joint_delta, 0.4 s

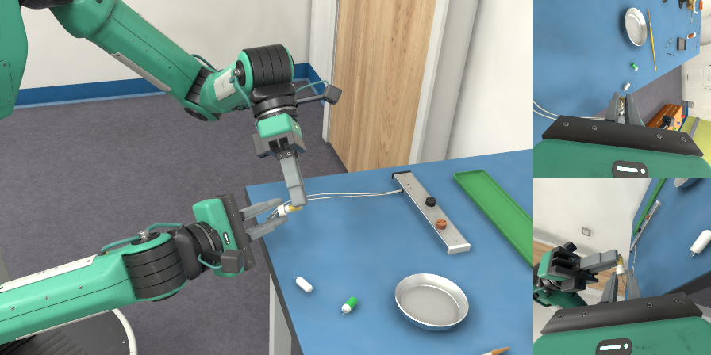R joints 32 -3 -50 80 -96 32 -1, 569 272 71, 19 98 -5, 51 -14 -85, 16. L joints 17 41 -8 120 -129 79 62, 593 299 94, 61 -33 -72, 33 -72 61, 11. Torso joints 585. Camera 1003 -266 610, -53 63 -57, 76 64 0

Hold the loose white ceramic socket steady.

R500500500499500500500494 L499500500501500500501515
